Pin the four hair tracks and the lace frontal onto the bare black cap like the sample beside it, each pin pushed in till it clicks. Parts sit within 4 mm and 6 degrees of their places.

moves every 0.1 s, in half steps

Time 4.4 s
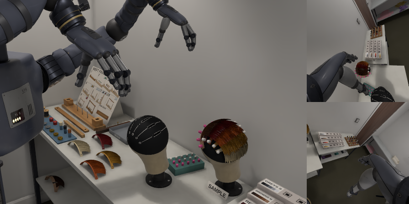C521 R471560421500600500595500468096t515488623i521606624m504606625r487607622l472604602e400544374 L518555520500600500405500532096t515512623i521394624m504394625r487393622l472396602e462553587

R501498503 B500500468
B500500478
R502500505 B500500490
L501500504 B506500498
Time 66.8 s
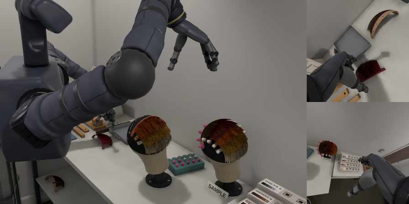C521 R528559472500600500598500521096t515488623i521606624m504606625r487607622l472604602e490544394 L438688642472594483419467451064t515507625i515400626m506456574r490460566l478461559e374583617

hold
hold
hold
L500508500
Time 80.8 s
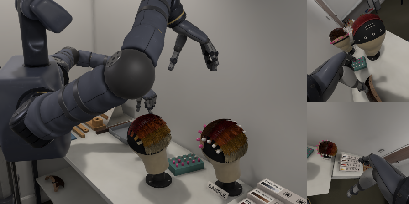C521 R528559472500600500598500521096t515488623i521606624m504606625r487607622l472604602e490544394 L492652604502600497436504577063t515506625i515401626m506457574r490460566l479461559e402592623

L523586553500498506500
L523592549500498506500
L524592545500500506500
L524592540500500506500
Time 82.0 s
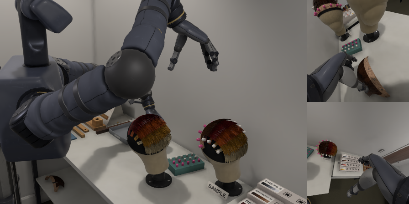C521 R528559472500600500598500521096t515488623i521606624m504606625r487607622l472604602e490544394 L501692622492599494435499576063t515506625i515401626m506457574r490460566l479461559e428609618

hold
hold
Lt500501500i500498500m500500501
Lt500507498i501491496m499497510r500500503l500501501
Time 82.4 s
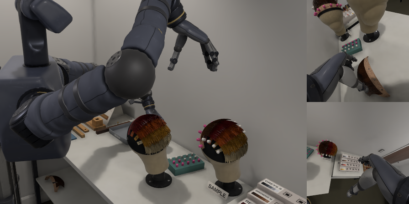C521 R528559472500600500598500521096t515488623i521606624m504606625r487607622l472604602e490544394 L501692622492600495435499576063t515507625i515400626m506457574r490460566l479461559e428609618

Lt499517493i503480490m498476533r498493526l501501514
Lt500524486i505476486m498439538r496460547l497483539
Lt501522484i504477485m499426523r499424538l492442540
Lt498513489i503487489m500437499r501424513l488419512
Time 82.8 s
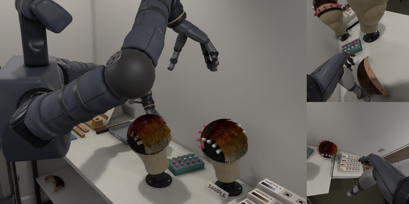C521 R528559472500600500598500521096t515488623i521606624m504606625r487607622l472604602e490544394 L501692622492600495435499576096t516531612i519377614m504402616r489422615l475443600e428609618

Lt500505494i502493493m500468492r499454494l492435487
Lt500502498r500483493l498469480
Lr499489494l502490490
Ll502496495
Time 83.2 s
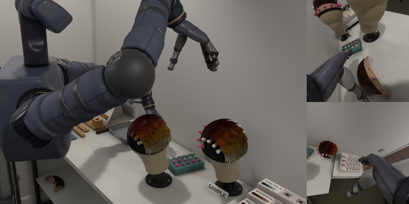C521 R528559472500600500598500521096t515488623i521606624m504606625r487607622l472604602e490544394 L501692622492600495435499576096t515536607i521370607m504370608r488374608l469377586e428609618

Lr499495497
hold
Ll500499499
hold
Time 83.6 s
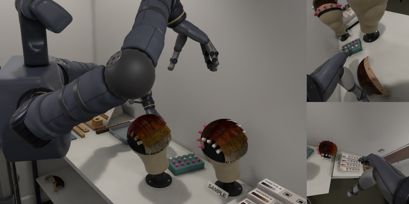C521 R528559472500600500598500521096t515488623i521606624m504606625r487607622l472604602e490544394 L501692622492600495435499576096t515536607i521370607m504370608r488369605l469375584e428609618

hold
hold
hold
hold
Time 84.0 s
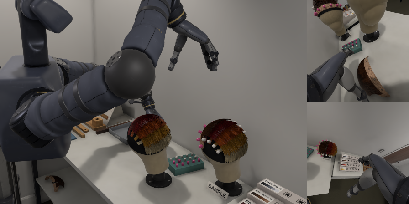C521 R528559472500600500598500521096t515488623i521606624m504606625r487607622l472604602e490544394 L501692622492600495435499576096t515536607i521370607m504370608r487369605l469375583e428609618

hold
hold
hold
hold
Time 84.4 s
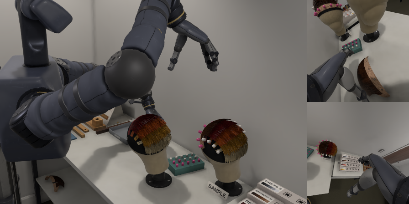C521 R528559472500600500598500521096t515488623i521606624m504606625r487607622l472604602e490544394 L501692622492600495435499576096t515536607i521370607m504370608r487369605l469375583e428609618

L500510500
L500522500
L501540503502498501500
L500554506
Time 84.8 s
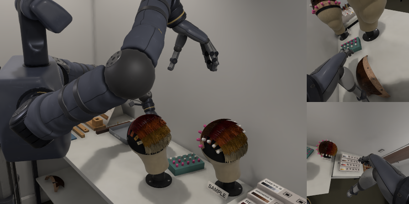C521 R528559472500600500598500521096t515488623i521606624m504606625r487607622l472604602e490544394 L501696622492600495435498576096t515536607i521370607m504370608r487369605l469375583e430611616

L499560504
L498556499
L498540499
L500524500
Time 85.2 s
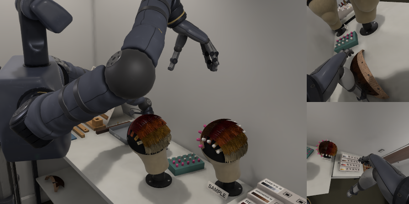C521 R528559472500600500598500521096t515488623i521606624m504606625r487607622l472604602e490544394 L501708623491599495434498575096t515536606i521370607m504370608r487369605l469375583e435619612

L500510500
hold
L500500500
Lt500496504i500504504m500504504r500505504l501504505
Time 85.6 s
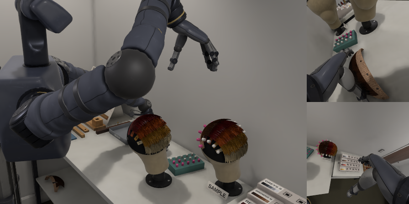C521 R528559472500600500598500521096t515488623i521606624m504606625r487607622l472604602e490544394 L501709623492600495434498575096t515536606i521370607m504370608r487369605l469375583e436620611

Lt500489509i500512510m500512510r500513510l503510511
Lt500488509i500512510m500512510r500513510l502511511
Lt500495504i500512508m500512508r500511508l501510509
Lt500501498i499501499m500498497r500502501l500501501
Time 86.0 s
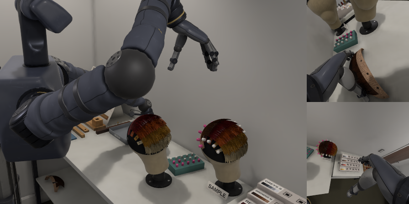C521 R528559472500600500598500521096t515488623i521606624m504606625r487607622l472604602e490544394 L501709623492600495434498575096t515529613i522379616m504380618r488383615l472387595e436620611

L497504501500500500500t500500499i499500498m500497496
Lt500498501
Lt501493505i500502502m500503502r500502502l500503502
L500498500i500504503
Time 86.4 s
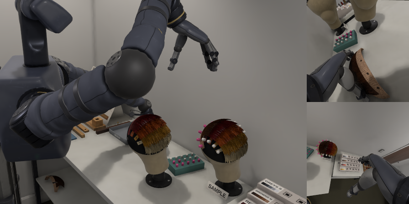C521 R528559472500600500598500521096t515488623i521606624m504606625r487607622l472604602e490544394 L501709623492600495434498575096t515528614i521379614m504378615r487382615l472386595e436620611

Lt500497502
Lt499495502i500506503m500504502r500502501l500501501
L500498500t499494503i500506504r500502501l500501501
L500496500t499493503i500507504m500504502r500502501l500502502
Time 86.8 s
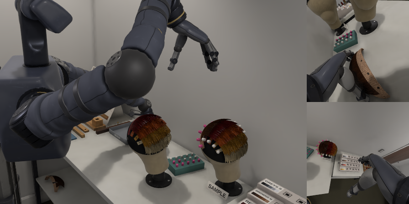C521 R528559472500600500598500521096t515488623i521606624m504606625r487607622l472604602e490544394 L501709623492600495434498575096t515525615i521380615m504380617r488385617l472389597e435620611

L500496500t500493503i500509504m500505502r500502501
L500496500t500492504i500511505m500506503r500502501l500502501
L500492500t500492503
L500488500
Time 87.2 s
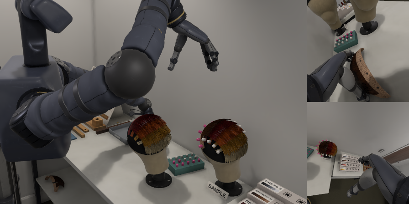C521 R528559472500600500598500521096t515488623i521606624m504606625r487607622l472604602e490544394 L501708623492600495434498575096t516524616i522380616m503382619r488388618l472391599e435619612

L500476500501502498500
L499462502499504496500e483470517
L499442508500510489500
L501428515500516481500t498495502i498512506m501503501
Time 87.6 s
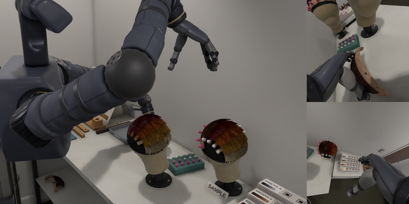C521 R528559472500600500598500521096t515488623i521606624m504606625r487607622l472604602e490544394 L501700624496600495437501578096t516522617i522378615m503383619r488388618l472391599e431614615

L502424524502522475500
L504426531501526473500i498515506
L505432534501526473500
L505438534501526473500
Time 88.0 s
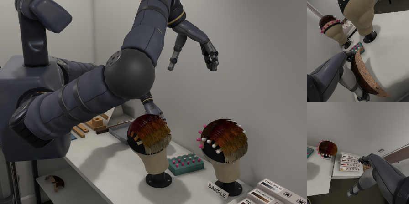C521 R528559472500600500598500521096t515488623i521606624m504606625r487607622l472604602e490544394 L503686629512599496451510587096t514523617i522379616m503383619r488388618l472391599e426609618

L503444533501526473500i498512505m502502500
L503446529502526471500
L500448523502526471500t500495501
L497450520501526473500
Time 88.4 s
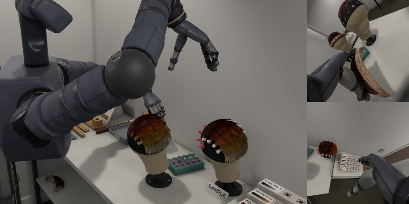C521 R528559472500600500598500521096t515488623i521606624m504606625r487607622l472604602e490544394 L504672636534594492475517595096t515523617i522379616m504383619r488388618l472391599e427607618

L495454513501526473500e510488501
L495454507501526473500e504490501
L491454501501526473500t499497501i498514506m501503501e493498502
L489454494501526473500e485496505
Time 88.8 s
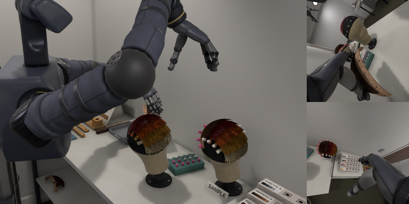C521 R528559472500600500598500521096t515488623i521606624m504606625r487607622l472604602e490544394 L504661638551585484498520598096t516522617i522379615m504383619r488388618l472391599e427606619

L486456486501526473500
L484456479502526471500i498515507
L481456470502526471500
L480456461501526473500
